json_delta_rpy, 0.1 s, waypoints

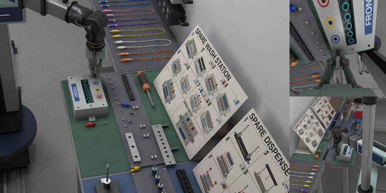R 444 457 61, 0 0 -100, -22 -98 0, 8. Base. Camera 1760 216 1137, -71 25 -66, 25 96 9

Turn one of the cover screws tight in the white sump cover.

{"arm": {"position": {"x": -1.3, "y": -0.3, "z": 0.7}, "rotation": {"roll": 0.0, "pitch": 0.0, "yaw": -39.5}, "grip": 0.00}, "base": {"forward": 0.5, "left": 0.0, "turn_left": 0.0}}
